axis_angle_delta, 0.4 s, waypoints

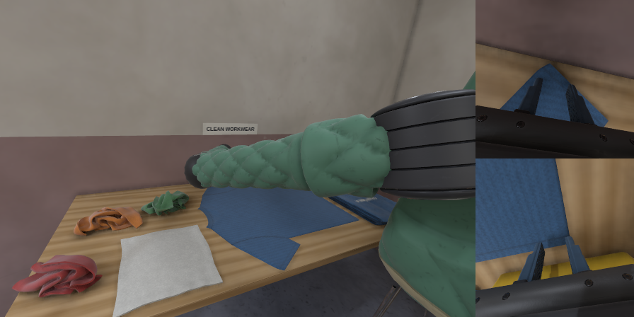R 969 -316 39, 0 0 -100, 100 0 0, 35. L 1085 184 42, 42 0 -91, 0 -100 0, 39. Base. Camera -65 594 531, 87 -41 -28, -40 -91 7

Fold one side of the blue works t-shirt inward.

right position: -0.2 0.0 -2.5; rotation: -0.03 -1.00 0.02 0.2
left position: 1.0 -0.2 -2.3; rotation: -0.53 -0.83 -0.15 0.4
base: 0.0 0.0 0.0
